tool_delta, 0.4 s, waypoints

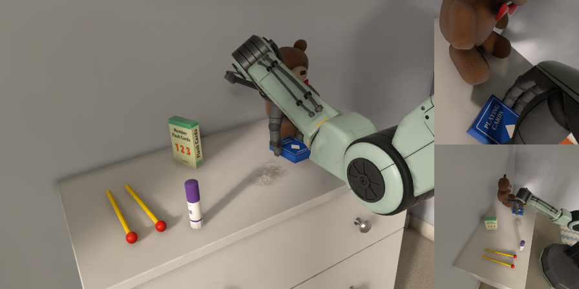R 146 386 783, -1 100 0, 83 0 56, 61, tips 20 12 149, 28 93 150, 5 92 150, -16 91 146. Camera 431, -4 43 90, 100 9 0

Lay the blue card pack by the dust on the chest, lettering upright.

R496503522500499505485t499514499i500493499m500496499r500497500
